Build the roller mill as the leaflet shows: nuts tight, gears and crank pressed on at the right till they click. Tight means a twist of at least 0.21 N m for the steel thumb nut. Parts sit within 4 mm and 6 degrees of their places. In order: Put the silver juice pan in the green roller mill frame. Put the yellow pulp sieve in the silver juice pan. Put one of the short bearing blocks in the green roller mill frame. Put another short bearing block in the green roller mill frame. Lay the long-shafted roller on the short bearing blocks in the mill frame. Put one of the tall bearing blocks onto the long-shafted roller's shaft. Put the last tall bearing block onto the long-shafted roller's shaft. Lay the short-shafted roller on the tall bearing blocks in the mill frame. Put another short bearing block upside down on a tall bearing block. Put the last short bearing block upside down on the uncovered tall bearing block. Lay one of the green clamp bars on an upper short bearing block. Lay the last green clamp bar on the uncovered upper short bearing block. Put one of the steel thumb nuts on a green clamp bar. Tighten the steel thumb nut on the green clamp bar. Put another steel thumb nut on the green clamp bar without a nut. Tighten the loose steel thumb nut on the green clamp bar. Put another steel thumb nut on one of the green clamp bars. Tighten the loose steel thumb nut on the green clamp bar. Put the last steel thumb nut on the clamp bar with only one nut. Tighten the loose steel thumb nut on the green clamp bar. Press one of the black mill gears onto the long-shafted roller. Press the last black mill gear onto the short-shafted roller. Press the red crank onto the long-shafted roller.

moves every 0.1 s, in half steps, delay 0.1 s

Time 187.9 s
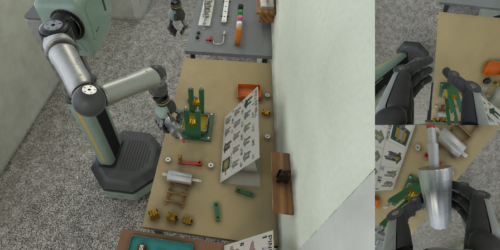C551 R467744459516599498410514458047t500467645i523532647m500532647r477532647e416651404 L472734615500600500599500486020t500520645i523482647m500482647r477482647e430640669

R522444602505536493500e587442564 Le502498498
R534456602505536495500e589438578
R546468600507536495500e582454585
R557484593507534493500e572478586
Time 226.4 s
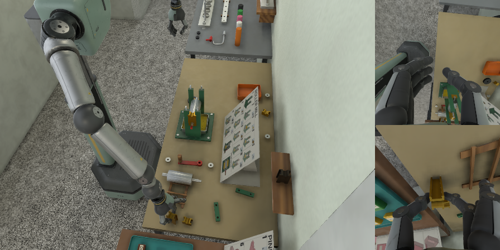C551 R465801367524597490543499590019t500480644i523584643m500517645r477586641e404675403 L472734615500600500599500486020t500520645i523482647m500482647r477482647e430639669

R487438522r500497501
R487424550500498500500i500499500r500497501e458428462
R492420578500494500500i500501499r500497502
R494426596500494502500i500500499r500495502
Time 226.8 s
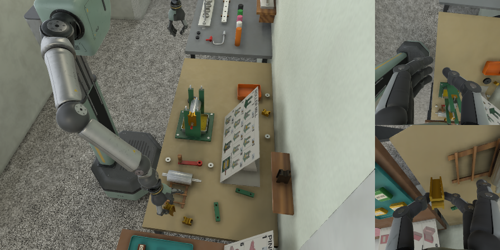C551 R462786377524596490541499591019t500480644i523582643m500517645r477583643e395661395 L471734615500600500599500486020t500520645i523482647m500482647r477482647e430640669

R500432605500494502500i500498501r500496502
R502438607500494500500
R502438609502494500500i500496502r500498501
R502440607502496500500
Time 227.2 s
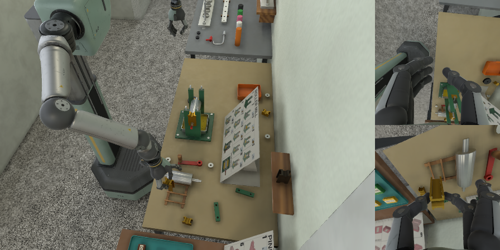C551 R463772400525597491537499593019t500480644i523581644m500517645r477579645e389655393 L472734615500600500599500486020t500520645i523482647m500482647r477482647e430640669

R504440609500494500500e512480500
R503440611500494502500e527480504
R502440607502494502500e536482511
R502440609502494500500
